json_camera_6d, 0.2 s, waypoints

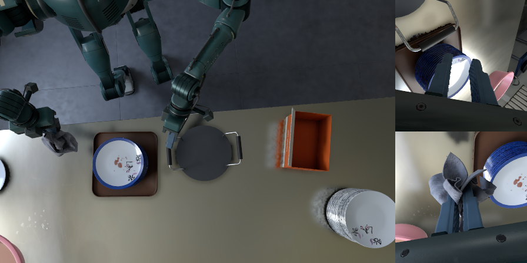R -453 -2 947, 4 29 96, 98 -21 2, 7. L -81 30 962, -23 72 66, -30 59 -75, 24. Base. Camera 2000, -2 -13 -99
{"right": {"position": [-0.453, -0.002, 0.947], "rotation": [-0.205, -0.933, 0.295, 0.978, -0.207, 0.025], "gripper": 0.007}, "left": {"position": [-0.081, 0.030, 0.962], "rotation": [0.927, 0.368, -0.075, -0.295, 0.591, -0.750], "gripper": 0.024}, "base": [0.000, 0.000, 0.000]}

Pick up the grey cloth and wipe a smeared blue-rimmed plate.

{"right": {"position": [-0.453, -0.002, 0.947], "rotation": [-0.204, -0.933, 0.295, 0.978, -0.206, 0.025], "gripper": 0.006}, "left": {"position": [-0.081, 0.030, 0.962], "rotation": [0.927, 0.367, -0.075, -0.294, 0.592, -0.750], "gripper": 0.024}, "base": [0.000, 0.000, 0.000]}
